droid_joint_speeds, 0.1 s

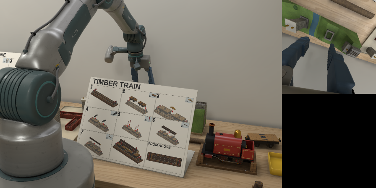R joints -13 51 73 0 45 -8, 736 168 991, 19 5 -98, -36 93 -2, 56. Torso joints 260. Base. Camera -391 -608 1439, 78 53 -33, 56 -83 1

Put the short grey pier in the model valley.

[-0.32, -0.12, 0.29, 0.01, -0.38, 0.12, 0.38, 0.000, 0.000, 0.000, 0.00]
